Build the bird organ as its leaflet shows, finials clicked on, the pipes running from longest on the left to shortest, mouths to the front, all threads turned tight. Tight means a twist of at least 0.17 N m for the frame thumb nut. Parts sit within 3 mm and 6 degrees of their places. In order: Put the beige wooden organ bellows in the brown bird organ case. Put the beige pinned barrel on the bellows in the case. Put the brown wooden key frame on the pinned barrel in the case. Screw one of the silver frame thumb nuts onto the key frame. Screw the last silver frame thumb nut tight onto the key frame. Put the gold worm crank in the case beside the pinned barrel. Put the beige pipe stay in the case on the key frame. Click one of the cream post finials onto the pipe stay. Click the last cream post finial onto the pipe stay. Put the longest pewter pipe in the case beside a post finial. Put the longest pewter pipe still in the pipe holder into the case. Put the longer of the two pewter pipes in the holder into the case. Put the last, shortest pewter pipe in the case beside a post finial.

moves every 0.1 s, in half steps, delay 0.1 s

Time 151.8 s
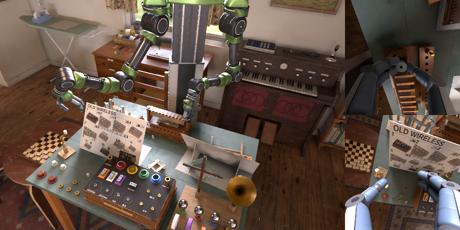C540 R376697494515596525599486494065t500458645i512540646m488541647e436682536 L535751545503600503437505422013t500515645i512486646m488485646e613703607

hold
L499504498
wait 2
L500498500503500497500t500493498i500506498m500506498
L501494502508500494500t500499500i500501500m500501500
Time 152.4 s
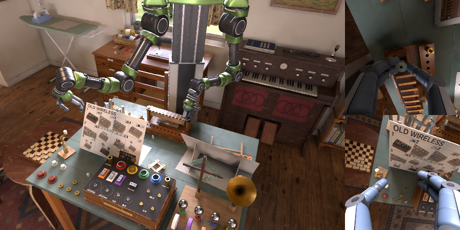C540 R376697494515596525599486494065t500458645i512540646m488541647e436682536 L535751545503600503434504425013t500515645i512486646m488485646e613703608

L501492504513500489500t500501500i500498500m500498500
L501494506515500487500t500502499i500497500m500497500
L494496517513496489500t500502499i500496500m500496500
L487500528508490492500t500501499i500496500m500496500
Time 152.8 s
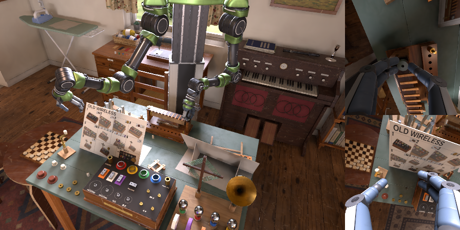C540 R376697494515596525599486494065t500458645i512540646m488541647e436682536 L536750546508599509434512426020t500520646i512484646m488483646e610704606

L487500538505478495500
L494502542502468499500t500497499
L503502538502456500500
L511504531500448500500t500497499
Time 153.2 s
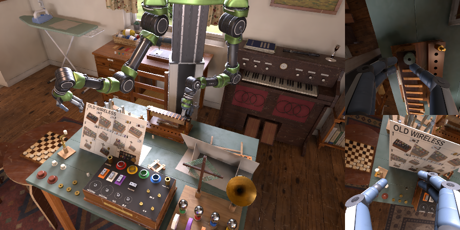C540 R376697494515596525599486494065t500458645i512540646m488541647e436682536 L534750551510599514443517420026t500523645i512481646m488480646e610705603

L518504521500440500500t500497499
L520504511500434500500t500499500
L516502500500430500500t500502500i500499500m500499500
L515502489500428498500t500503501
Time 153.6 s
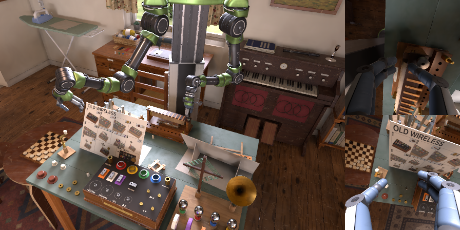C540 R376697494515596525599486494065t500458645i512540646m488541647e436682536 L537750556504599516472517405023t500520644i512480646m488480646e614704603

L511502480500428498500i500499501
L506504473500430498500
L498504467500434500500t500503501i500499500
L490504463500440500500
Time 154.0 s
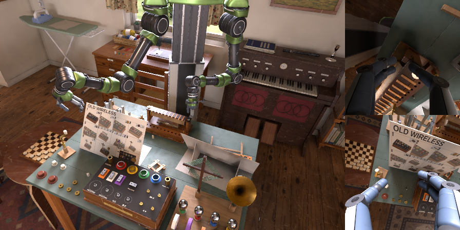C540 R376697494515596525599486494065t500458645i512540646m488541647e436682536 L539750554498599517514517402026t500522645i512479647m488479646e612704603

L479502460500448500500
L469502464500456500500
L459502472500466498500
L455504483500476500500t500499500
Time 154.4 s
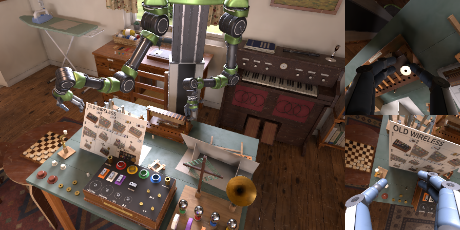C540 R376697494515596525599486494065t500458645i512540646m488541647e436682536 L537750548492599515545517412029t500525646i512479646m488479646e605706600

L455504500t500498499
L460504513t500497499
L469502528t500497499
L483502537
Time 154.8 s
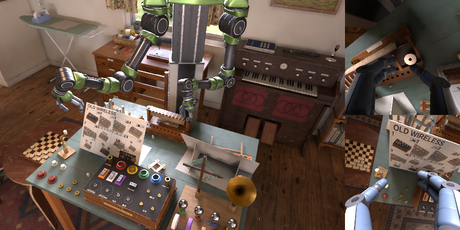C540 R376697494515596525599486494065t500458645i512540646m488541647e436682536 L529750546490599514554517418029t500524645i512479646m488479646e599707595

L501502541
L516502539
L530504530
L539504517t500502501
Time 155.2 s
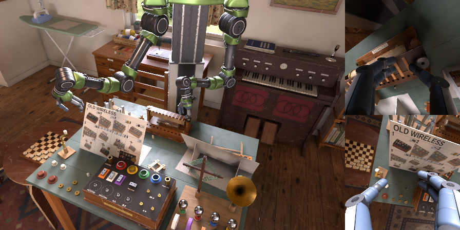C540 R376697494515596525599486494065t500458645i512540646m488541647e436682536 L528750553490599514554517417026t500521645i512478646m488479646e601707595

L543504500
L541504483t500503501
L530504468t500504501
L516504459t500505501
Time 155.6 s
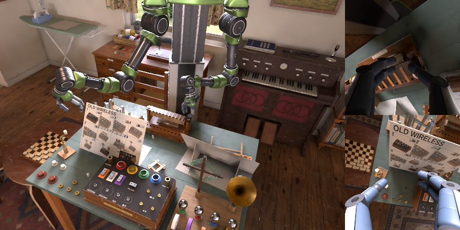C540 R376697494515596525599486494065t500458645i512540646m488541647e436682536 L535750554490599514554517417024t500520644i512478646m488479646e607706599

L498504456t500506502
L481504457
L465504467t500503501
L456502479
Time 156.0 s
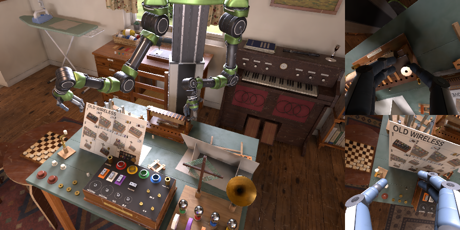C540 R376697494515596525599486494065t500458645i512540646m488541647e436682536 L537750548490598514554517418030t500525646i512478646m488479646e604706599

L453502497
L458502513t500498499
L471502528t500497499
L483502537t500497499
